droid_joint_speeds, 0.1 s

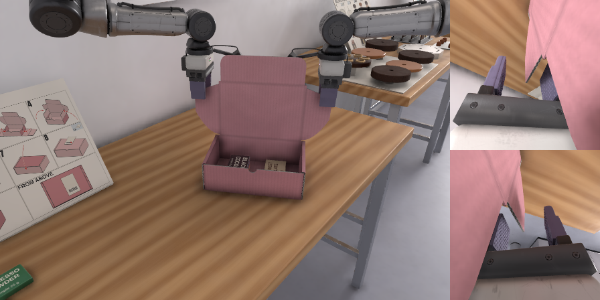R joints -15 48 -55 133 13 -84 4, 119 -205 1009, -2 1 -100, 88 -47 -2, 56. L joints 38 32 -92 114 39 -83 -32, 279 91 1009, -2 1 -100, -88 48 3, 56. Torso joints 653. Base. Camera -633 305 1351, 83 -25 -49, -30 -95 -1

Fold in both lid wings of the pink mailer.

[-0.02, 0.00, -0.01, -0.02, -0.02, 0.03, 0.00, 0.40, -0.02, 0.00, -0.01, 0.00, -0.02, 0.01, 0.01, 0.40, -0.001, 0.000, 0.000, 0.00]
